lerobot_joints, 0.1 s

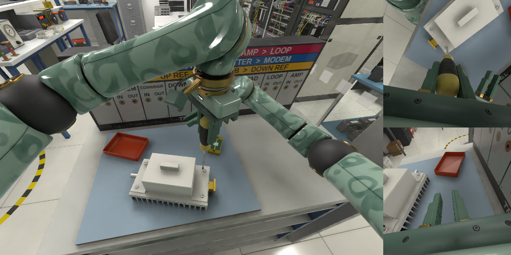R joints 65 26 -49 71 -95 88 86, 568 -53 128, -8 88 -46, 100 10 0, 20. L joints 100 -3 -72 88 144 -138 -103, 407 -77 227, -1 1 -100, 92 40 0, 29. Torso joints 302. Base. Head -7 44. Camera 162 -10 491, 71 -9 -70, -12 -99 0
{"right_j1.pos": 65.4, "right_j2.pos": 26.3, "right_j3.pos": -48.9, "right_j4.pos": 71.0, "right_j5.pos": -95.3, "right_j6.pos": 87.9, "right_j7.pos": 85.8, "right_grip.pos": 18, "left_j1.pos": 100.3, "left_j2.pos": -3.2, "left_j3.pos": -72.3, "left_j4.pos": 87.5, "left_j5.pos": 143.9, "left_j6.pos": -138.1, "left_j7.pos": -102.7, "left_grip.pos": 26, "t1.pos": 301.7, "forward.pos": 0.0, "left.pos": 0.0, "turn_left.pos": 0.0, "pan.pos": -7.1, "tilt.pos": 44.1}

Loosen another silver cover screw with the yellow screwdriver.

{"right_j1.pos": 65.4, "right_j2.pos": 26.3, "right_j3.pos": -48.9, "right_j4.pos": 71.0, "right_j5.pos": -95.3, "right_j6.pos": 87.9, "right_j7.pos": 85.8, "right_grip.pos": 18, "left_j1.pos": 99.7, "left_j2.pos": -3.1, "left_j3.pos": -71.7, "left_j4.pos": 87.8, "left_j5.pos": 144.1, "left_j6.pos": -139.1, "left_j7.pos": -129.9, "left_grip.pos": 0, "t1.pos": 302.2, "forward.pos": 0.1, "left.pos": -0.1, "turn_left.pos": 0.0, "pan.pos": -7.1, "tilt.pos": 44.1}
